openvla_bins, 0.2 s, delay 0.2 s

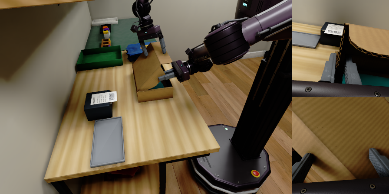R 45 -226 870, 31 83 46, -80 -4 61, 100. L 67 -92 799, -95 31 1, -20 -63 75, 14. Base. Camera 548, -6 -78 -62

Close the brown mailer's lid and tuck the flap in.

128 128 128 128 128 128 231 131 127 128 127 128 128 65 128 128 128
